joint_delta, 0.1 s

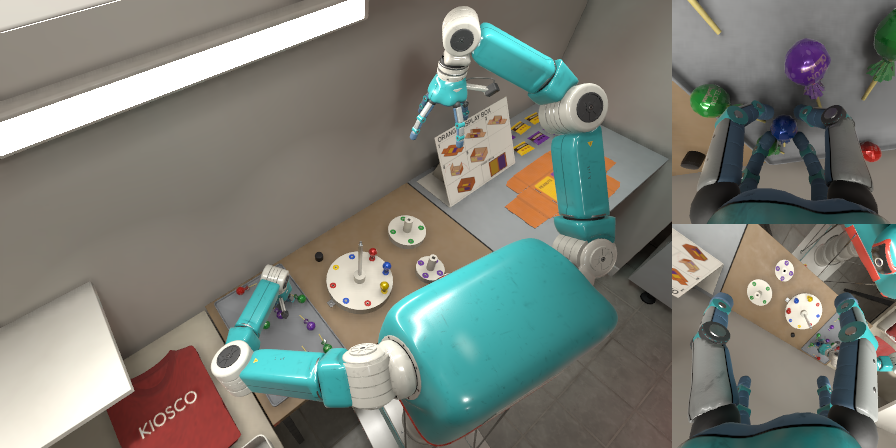R joints 138 42 -88 60 135 -115 -36, 402 -115 617, 0 0 -100, 0 100 0, 126, tips 0 -73 123, 72 0 123, 0 72 123, -72 0 123. L joints 41 59 -58 94 59 -64 -10, 494 344 25, 26 -4 -97, -57 80 -18, 34, tips 0 24 123, 24 0 123, 0 -24 124, -24 0 123. Torso joints 503. Base. Camera -134 410 1163, 56 -26 -79, -45 -89 -3

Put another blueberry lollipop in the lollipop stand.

R500500500499500500499500 L514490496476526478481499t500500499i500500500m500499500r499500500 B500500500
